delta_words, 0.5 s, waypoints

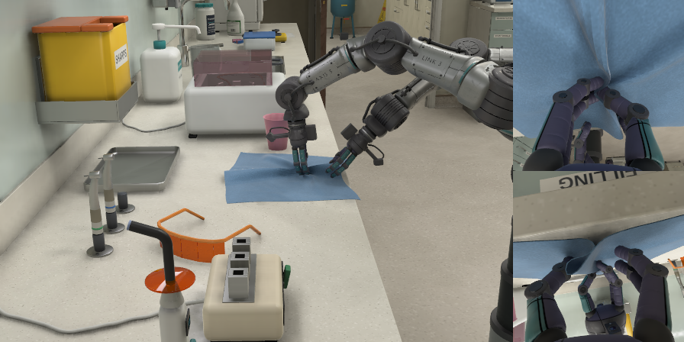R 150 457 1299, -72 69 -7, -1 -11 -99, 35, tips 0 -27 96, 8 20 97, -8 20 97. L 91 460 1303, 14 99 -1, 26 -3 97, 0, tips 0 3 95, 8 -1 96, -8 -2 96. Camera 474, -1 33 94, 100 2 0

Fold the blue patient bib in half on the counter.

R right 0 close 19t500510500i500490500m500490500 L right 0t500471472i500524481m500525481
